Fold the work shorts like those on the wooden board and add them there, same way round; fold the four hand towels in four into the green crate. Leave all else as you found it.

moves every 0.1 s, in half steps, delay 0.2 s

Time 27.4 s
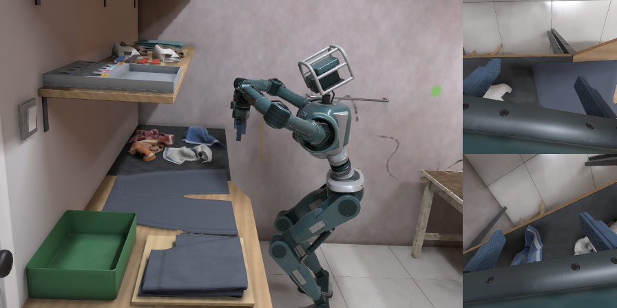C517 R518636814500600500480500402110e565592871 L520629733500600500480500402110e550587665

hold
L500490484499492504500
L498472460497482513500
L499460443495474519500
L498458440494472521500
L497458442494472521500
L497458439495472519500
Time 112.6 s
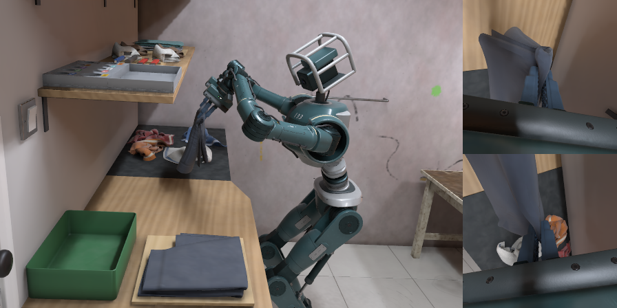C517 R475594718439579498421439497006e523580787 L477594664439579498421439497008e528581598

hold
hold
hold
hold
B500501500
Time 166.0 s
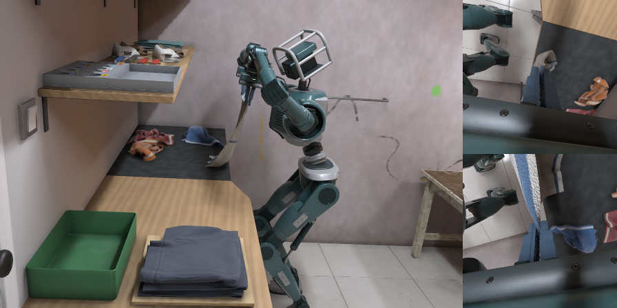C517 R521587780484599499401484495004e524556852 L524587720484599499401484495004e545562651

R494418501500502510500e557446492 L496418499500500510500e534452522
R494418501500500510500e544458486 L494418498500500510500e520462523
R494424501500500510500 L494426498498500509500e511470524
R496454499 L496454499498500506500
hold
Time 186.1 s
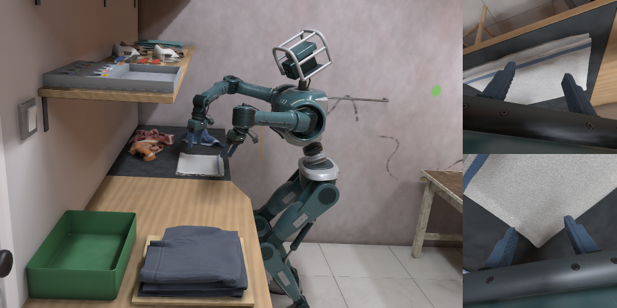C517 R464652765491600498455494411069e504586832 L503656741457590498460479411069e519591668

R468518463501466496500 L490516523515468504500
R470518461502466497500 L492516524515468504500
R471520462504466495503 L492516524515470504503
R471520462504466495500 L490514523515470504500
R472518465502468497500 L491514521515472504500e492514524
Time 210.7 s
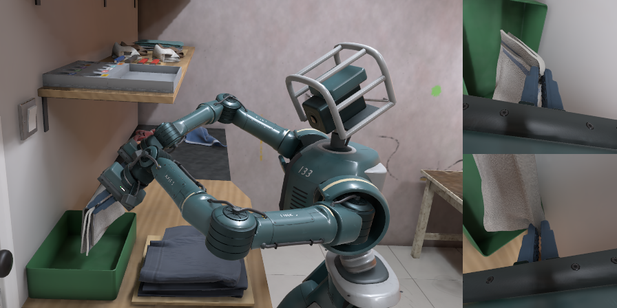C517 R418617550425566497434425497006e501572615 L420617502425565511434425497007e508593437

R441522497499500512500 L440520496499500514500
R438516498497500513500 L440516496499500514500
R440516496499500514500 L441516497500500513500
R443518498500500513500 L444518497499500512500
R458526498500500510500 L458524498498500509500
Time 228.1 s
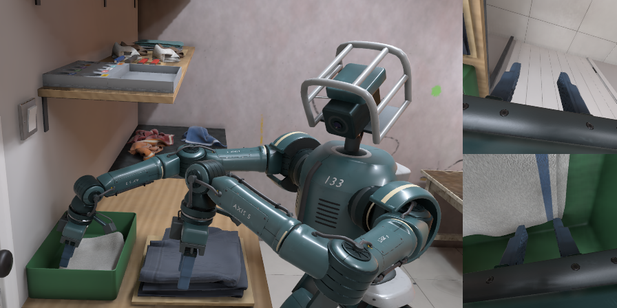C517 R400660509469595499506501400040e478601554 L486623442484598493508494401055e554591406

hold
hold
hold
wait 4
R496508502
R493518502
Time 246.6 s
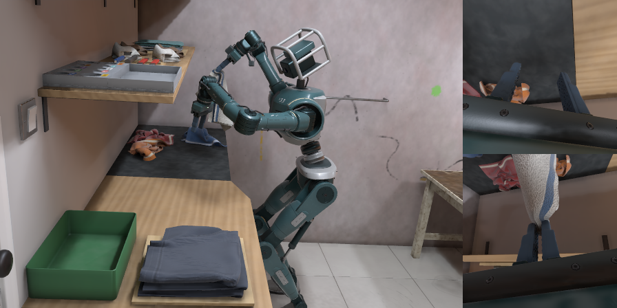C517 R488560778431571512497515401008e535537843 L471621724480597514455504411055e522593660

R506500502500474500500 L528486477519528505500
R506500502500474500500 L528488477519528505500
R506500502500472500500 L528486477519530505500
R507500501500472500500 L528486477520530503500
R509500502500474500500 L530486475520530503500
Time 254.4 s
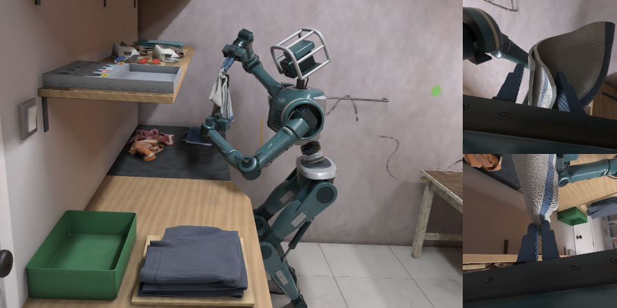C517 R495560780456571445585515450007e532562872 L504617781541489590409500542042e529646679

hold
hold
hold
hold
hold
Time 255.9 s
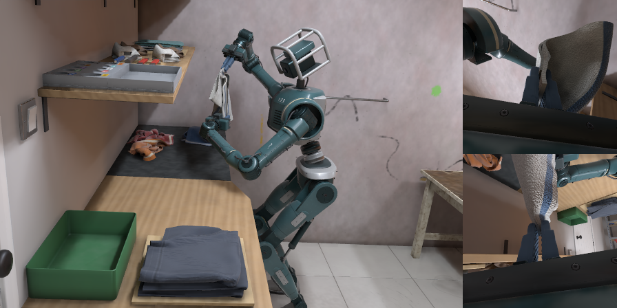C517 R495560780456571445585515450007e532562872 L504617781541489590409500542005e529646679

hold
hold
R492502497498506499500 L500500497492492494500
R484502495498512499500 L499500494486482489500
R479504494500514497500 L501500493483476486500
R475506493500514497500 L502500494482476484500
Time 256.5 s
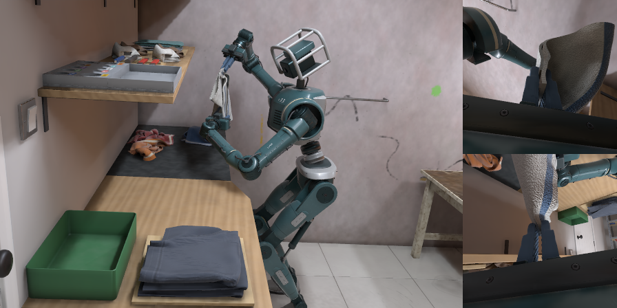C517 R494561779455571446584514448007e531562871 L503617781539491592408503539005e530646677

R472506493500514497500 L502500494481478485500
R471508495500514497500 L501500493481478485500
R469510494498516499500 L501502493483476486500
R469510494498516499500 L499502494483476486500e499446456
R469512494500514497500 L499500494481476485500
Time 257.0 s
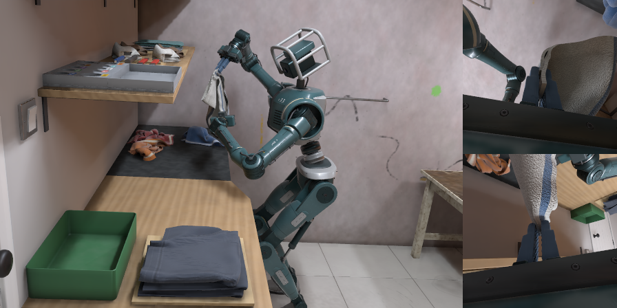C517 R487562778450572452577512437007e529560868 L504617780518504598404520517005e532639665

R468514493500514497500 L501500493481476485500
R467514494498516499500 L502500494484478485500
R467516494498516499500e495492486 L502500494484478485500
R467518494497516498500 L501500493481476485500
R467518494497514498500 L501498493481476485500
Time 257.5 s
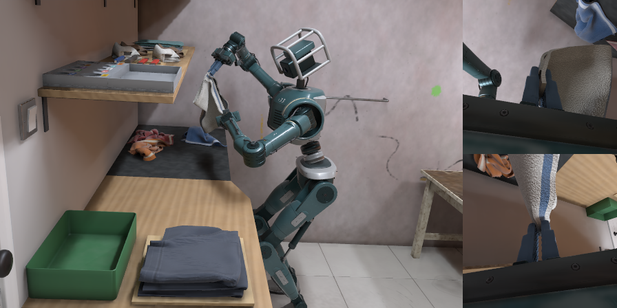C517 R478566776445573459567510427007e526559864 L504617778497519598406533491005e531622655

R468522493500514497500 L502500494482478484500e490442500
R467524494500516497500 L502502494482476484500
R468526493498516499500 L499500494482476484500
R469526494498514499500 L499498494482476484500
R469528494500514497500 L501500496482476484500
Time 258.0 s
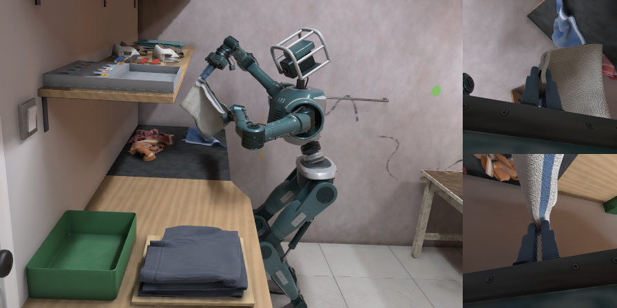C517 R469571774442574466557507418007e523558859 L505618776480537591416542465005e528605653

R469530494500514497500 L499500494481476485500
R469534494498514499500 L499500494481476485500
R469534494497516498500 L501502493483476486500
R472536493497516498500 L502502494483476486500
R475538493500514497500 L501500496481476485500
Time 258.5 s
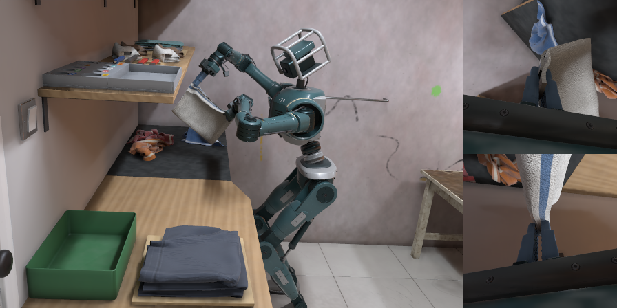C517 R461580772439575473545505411007e519560855 L504617775468555577433544441005e523599658

R475540496500514497500 L501500496481476485500
R477540494498516499500 L502500494481478485500
R478542493498516499500 L502500494482478484500e486456535
R479542494498514499500 L501500496484476485500
R481544495498514499500e489506481 L502502494483476486500
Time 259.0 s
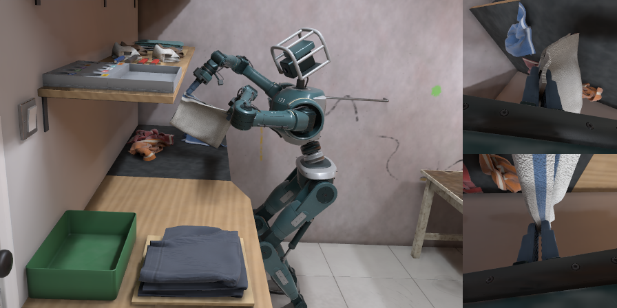C517 R453590771438576481532503405007e515562850 L505618773461571559454540421005e518590667

R484546495500514497500 L502502494481478485500
R487546495500514497500 L502500494481478485500
R487548495498516499500 L502500494481476485500
R489552494498516499500 L501500496481476485500
R492552494498514499500 L501502496481476485500
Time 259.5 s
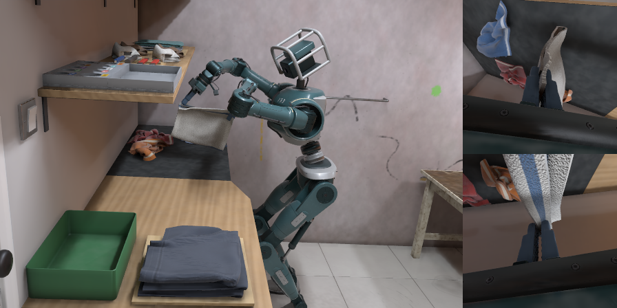C517 R449603769438577489519502402007e512565844 L505618772462585537477530407005e515580677

R494552495498514499500 L502500494483476486500
R495548496498514499500 L502500494484478488500
R497530498 L502500497489488491500
R498510499500502500500 L501500498495496496500
R500500500
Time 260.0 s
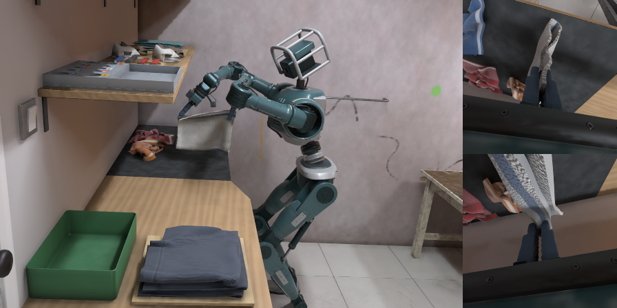C517 R447617768438578497505500400007e508569839 L505618770467593514502516401005e513574688

hold
R499500502500500500500
hold
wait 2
R494500533500500500500 L496502535507500501500
R488502567 L491504569513500500500
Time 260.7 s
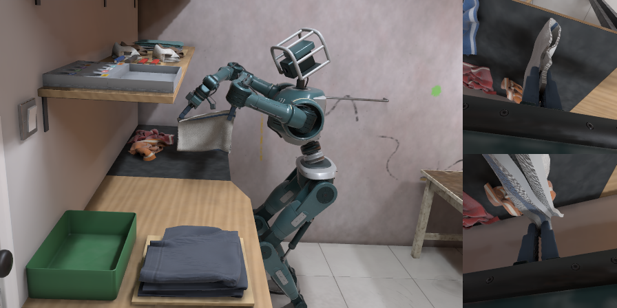C517 R447618768439579497504500400006e507570839 L505618770469594512504513401005e513573689

R486504583500500497500 L490506584514502498500
R486510576 L491510577514502498500
R490532545502500494500 L494532546514502498500e491520521
R492556514501500488500 L496554515512502497500
R494560478500500490500 L500560477515502497500
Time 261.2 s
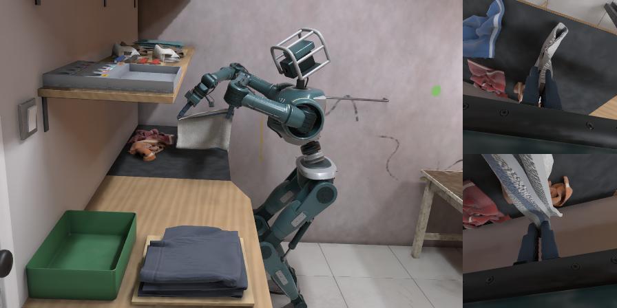C517 R444619783440580497504500400006e511572851 L503620785470593520504522402005e510576700

R499554453501500493500 L503556454517502498500
R503550441501500493500e476512446 L506552444517502498500
R503552441501500493500 L506552441515500497500
R502558438502500494500 L504558437515502497500
R502560433504500495500 L505560432515502497500
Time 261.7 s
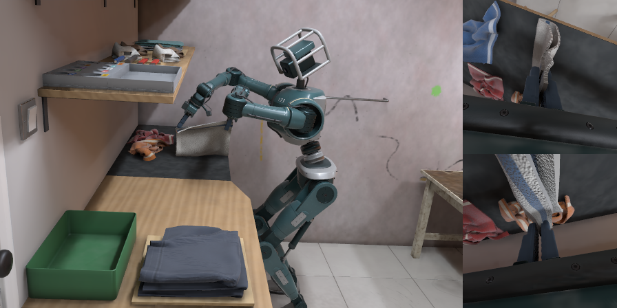C517 R444634777447585498504500400006e506577844 L503634779472591532503534406005e510587687

R503562428504500495500 L505562428514502495500
R503560431505500494500 L506560431514502495500e556544409
R502554438504500495500 L505556438512502497500
R503546444505500497500 L503548444511502499500
R502542448505500497500 L504542447511502499500
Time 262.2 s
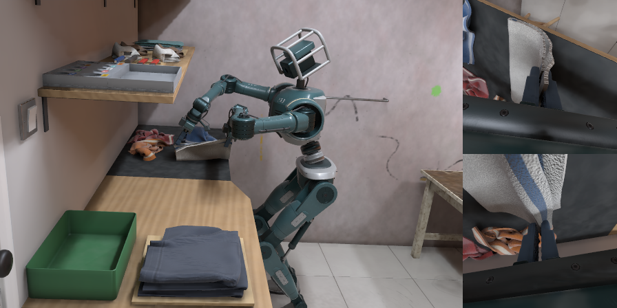C517 R444650758453588501503503400006e501586824 L503650761475587544504546411005e520601662

R502542448 L505540448512500497500
R500536457502500497500 L503534457511500499500
R502528466 L502530466509500502500
R501524470503498500500 L502526468507500501500
R501522470503498500500 L502522471506500499500
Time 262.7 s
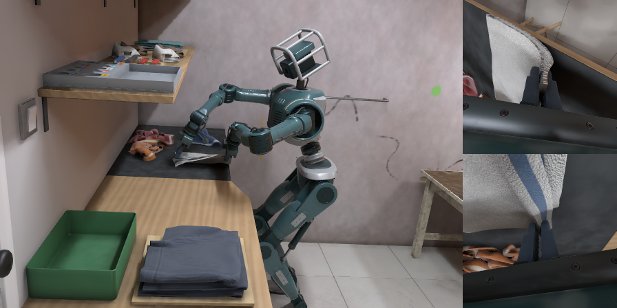C517 R445662744456590505503507400006e501595807 L504662747477582553503555417005e536609646

R499514482 L501514483
L501504496503500500500
hold
R500500500
hold
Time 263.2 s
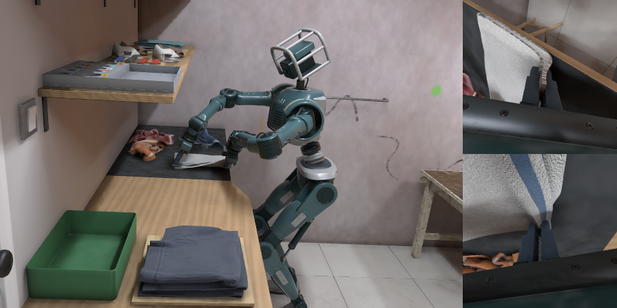C517 R445667739457590506504509400006e502598800 L504667741477579556503559419005e544610641

hold
R500500500500502500505 L501500498500500500510
L501500498500500500504
hold
hold
L499500502500500500497
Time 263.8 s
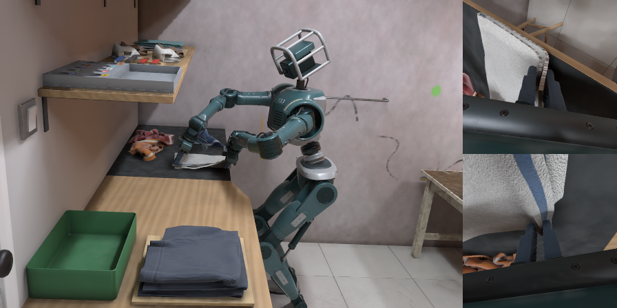C517 R445667739457590506503509400011e502598800 L504667741477579556503559419011e544610641

hold
R500502500500498500511 L500500500500500500509
hold
hold
hold
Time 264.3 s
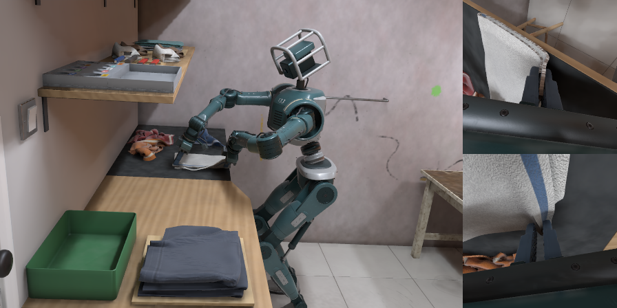C517 R445667739457590506504509400015e502598800 L504667741477579556503559419009e544610641

R500500500500502500512 L500500500500500500507
hold
hold
hold
R500494500498500499500 L499496492
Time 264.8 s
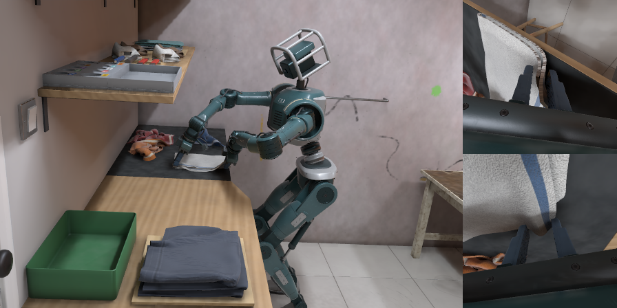C517 R445667739457590506503509400035e502599800 L504667741477579557503559419022e544610641

R501482498495502496500 L501486473e524482486
R501472498494506495500 L504478460e540476475
R502470497494508495500 L505478455e544478476
R502474504492510494500 L501478460499502502503e539482480
R500476516489516494500 L496476469495508503500e521480489
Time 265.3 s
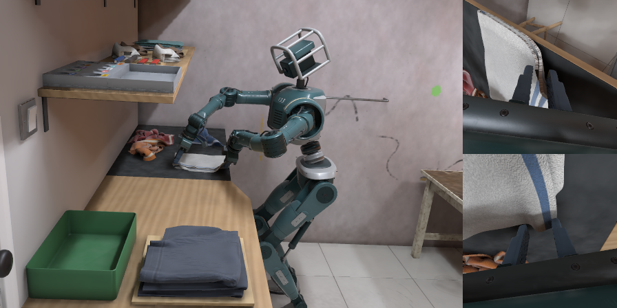C517 R445663739459591505502506400035e502597801 L505664736477579556503559419022e549607638

R499480524489522494503 L494478478492512504504
R499480527489524491500 L493478479489512504500
R499480527489524491503 L493478479489512504503
R499480527489524491500 L493478479491512505500
R499480527489524491500 L492478481491512505503
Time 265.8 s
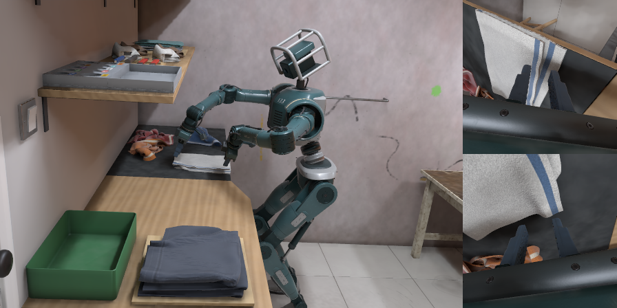C517 R446657743465594502485497401038e501594806 L504658728478582554495554416027e555603634

R500480526489524491500 L492478481489512504500
R501486521491520493500 L494482485492510504500
R500492513 L497492490496506502500
R500498503 L500498497
hold
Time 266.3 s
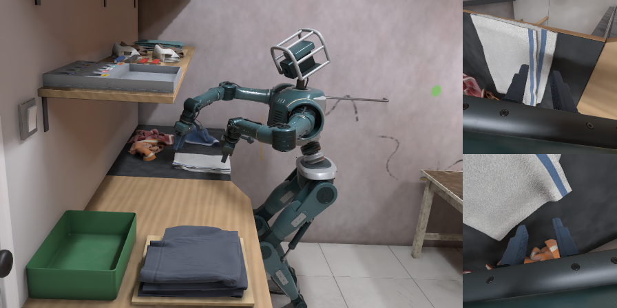C517 R446652750472596499464488408038e500592814 L502652723480585549484546413033e556600634

hold
hold
hold
R500502500
hold
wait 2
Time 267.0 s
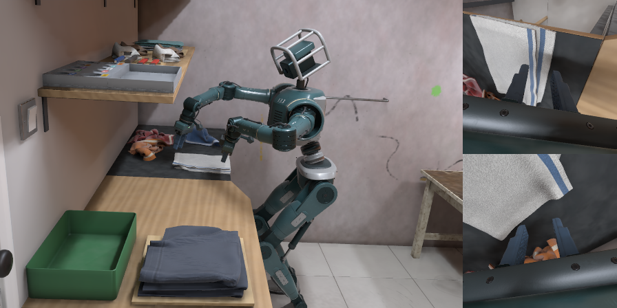C517 R446652750473596499463488408038e500592814 L502652722481585548483546413033e556600634

R500500516497514498503 L480498500496514505503
R499498530495526493504 L461496498491528511505
R498498539493532492500 L453496499489532511500
R499498537493532492500 L454496497489532511503
R500498536493532492500 L454496497490532513500
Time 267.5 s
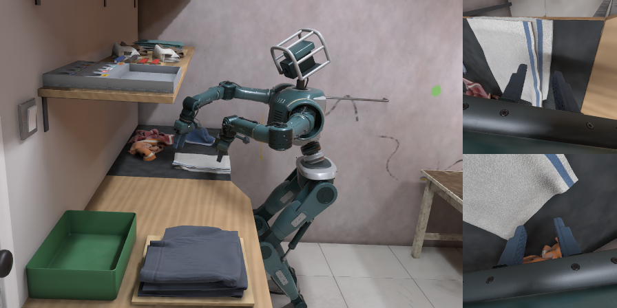C517 R446652754476597500451487414042e500592817 L497651722483586547469541414038e552600635

R500498536495532493503 L454496497490532513500
R500498536495530493500 L456496498489532511500
R499496537493530492500 L454494500487532513505
R499496537493530492500 L453496499489532514500
R498498534493532492503 L454498497490532513500e467494523
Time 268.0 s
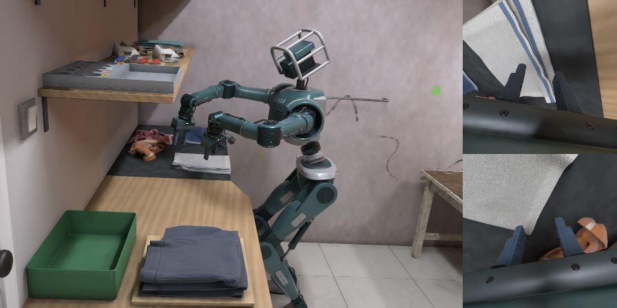C517 R446651764482598500427487433045e500592824 L484650722487589543440528425045e542599641

R499502527495530493500 L452502503491532511500e463494527
R500506520497528495500 L449506511491534511504e458498534
R502510517499528494500 L446510514493534512500
R502508517499526494504 L447510512493534512500
R502506517498526496500 L447508512493534512500
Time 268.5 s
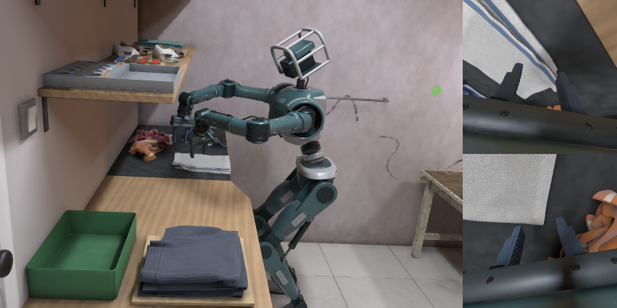C517 R446651772488599499410489457048e500592830 L471650723490591539417514446050e532599649

R500506516498528496500 L448508515493534512503
R502508514498528496500 L448510515493534512500
R502508517497526495503 L447510512493534512500
R502506517497526495500 L447510512491534511500
R502506514498526496500 L449508513493532509500
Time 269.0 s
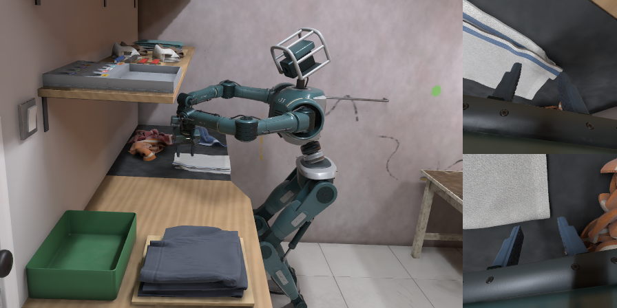C517 R446653776492600500402492482055e500593832 L456653727493593536403502476053e522601660

R501504508500516497500 L468504508497520508500
L489502501499506504503
hold
hold
hold
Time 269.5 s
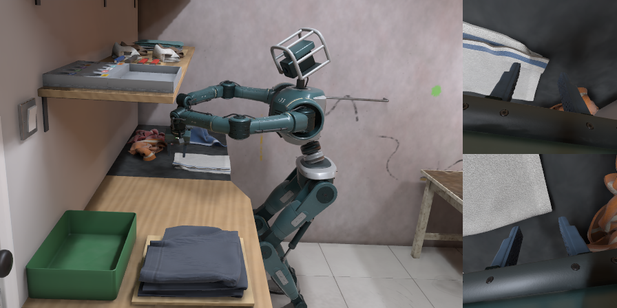C517 R446654779495600500400495497055e501594833 L448654729493594534400495494056e515602670

hold
R498502519 L499510527500502497487e492496519
R496502538500500497500 L497520556500502497476
R495504549499500494500 L496524570500502497500
R496506548499500494500 L495526565501500496474
R497504543501500496500 L495522565501500496500
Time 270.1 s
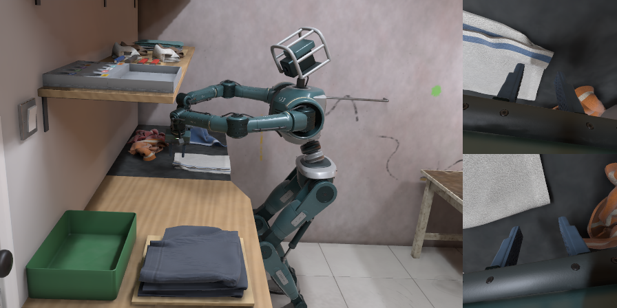C517 R446655784496600500400496496055e501593836 L448657737495594534400497495041e513602675

R496504540501500496500 L498524562500502497500
R497502526 L498528542500502497500
L498530516
L498530506
L500530503
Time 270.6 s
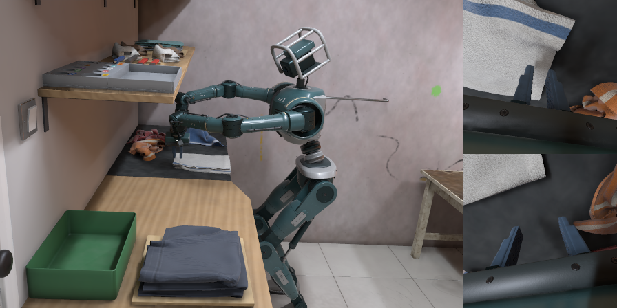C517 R445656794500600500400500496055e502594842 L447664751499594534400500496020e509606689

R499500502 L500520487
L502508468e507498472
L502500458e505492468
L502500458
L502500458
